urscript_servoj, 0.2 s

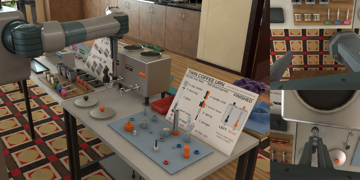R joints 91 6 -92 64 -88 89 -114, 710 18 257, 0 0 -100, -14 -99 0, 13. L joints 125 80 -98 119 -72 109 -138, 420 473 431, 0 0 -100, 0 -100 0, 128. Torso joints 759. Base. Camera -402 -1267 790, 65 64 -41, 71 -71 1
servoj([1.5951, 0.1073, -1.6048, 1.1234, -1.5416, 1.5496, -1.9841]) # right
rq_move(230) # right
servoj([2.1738, 1.3966, -1.7136, 2.0760, -1.2525, 1.9104, -2.4136]) # left
rq_move(0) # left
set_torso([0.759])
set_base([0.000, 0.000, 0.0000])

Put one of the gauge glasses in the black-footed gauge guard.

servoj([1.5937, 0.1063, -1.6054, 1.1204, -1.5426, 1.5473, -1.9862]) # right
rq_move(255) # right
servoj([2.1733, 1.3960, -1.7139, 2.0747, -1.2528, 1.9102, -2.4144]) # left
set_base([0.000, 0.000, 0.0002])
